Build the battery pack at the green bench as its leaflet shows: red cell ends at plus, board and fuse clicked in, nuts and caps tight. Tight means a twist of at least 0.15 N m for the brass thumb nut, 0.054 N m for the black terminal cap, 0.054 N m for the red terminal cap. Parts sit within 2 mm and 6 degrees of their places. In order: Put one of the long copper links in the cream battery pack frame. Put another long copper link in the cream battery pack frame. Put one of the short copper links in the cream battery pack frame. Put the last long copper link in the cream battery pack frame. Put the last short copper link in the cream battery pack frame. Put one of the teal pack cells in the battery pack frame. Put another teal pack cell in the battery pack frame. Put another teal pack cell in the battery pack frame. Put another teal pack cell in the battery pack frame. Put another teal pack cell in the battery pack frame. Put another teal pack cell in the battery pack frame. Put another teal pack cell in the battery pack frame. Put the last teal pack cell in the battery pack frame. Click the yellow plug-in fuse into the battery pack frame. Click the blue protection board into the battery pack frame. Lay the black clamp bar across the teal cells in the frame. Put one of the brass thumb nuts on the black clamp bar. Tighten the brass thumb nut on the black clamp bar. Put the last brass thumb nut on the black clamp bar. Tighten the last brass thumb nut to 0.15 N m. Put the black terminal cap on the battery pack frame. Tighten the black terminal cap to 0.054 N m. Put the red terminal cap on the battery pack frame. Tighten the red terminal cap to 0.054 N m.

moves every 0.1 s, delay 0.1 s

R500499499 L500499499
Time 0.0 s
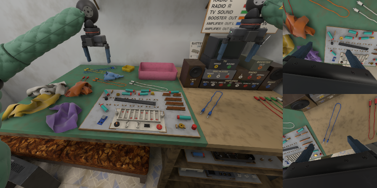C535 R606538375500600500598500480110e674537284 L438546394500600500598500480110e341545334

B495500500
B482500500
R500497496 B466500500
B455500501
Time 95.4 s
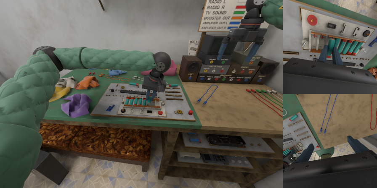C535 R606538375500600500598500480110e674537284 L507589364482598509402482506017e392534367

L499501498
L499501497
L499502498497500500500
L499505499495500500500
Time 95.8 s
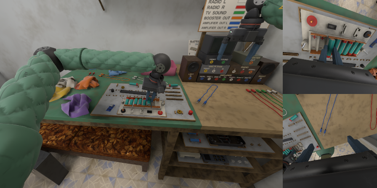C535 R606538375500600500598500480110e674537284 L507591363482598509402482506017e392535367

L499508501495500500500
L499509501496500500500
L499506500
hold
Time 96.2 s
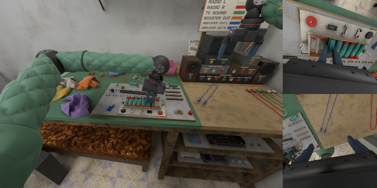C535 R606538375500600500598500480110e674537284 L507594364482598502402482508017e391538367

hold
hold
L499499499500500500515
L499499499500500500504
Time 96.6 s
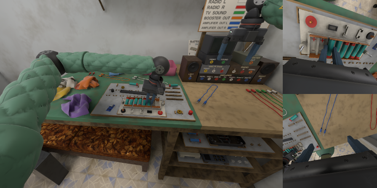C535 R606538375500600500598500480110e674537284 L507595363482598502402482508017e391538368

L499498499
L498495500
L499489500500500500494
L499478501500498500500
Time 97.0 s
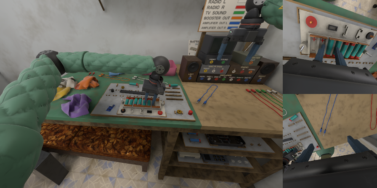C535 R606538375500600500598500480110e674537284 L507593364482598502402482508032e392537367

L496472506501495499500e498487497
L487476525503482497500
L478486545505469495500
L474495555505461494500
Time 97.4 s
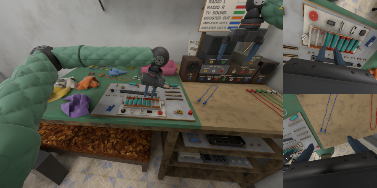C535 R606538375500600500598500480110e673537284 L505585368483599502401483495026e388533366

L473498559505459494500e478507491
L472499560504457495500e481506492
L472498559504457495500e484505493
L473498559503458494500e488507495
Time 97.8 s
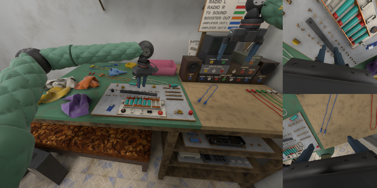C535 R606538375500600500598500480110e674537283 L495584393491600500420493440026e377535361

L474500558503459494500e492508497
L477506549502465496500e497510500
L482512537501473497500e501510502
L491515519501486498500
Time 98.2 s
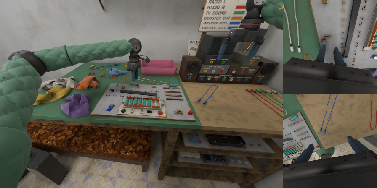C535 R606538375500600500598500480110e674537283 L483586418499600500470499405026e372538358

L497515506
L500509499
L500503499500500500500
L500499499
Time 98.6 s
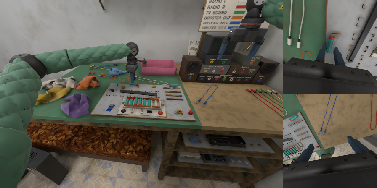C535 R606538375500600500598500480110e674537283 L481591421500600500478500402026e371540358

L500499499
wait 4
L500498499
hold
hold
L500499499
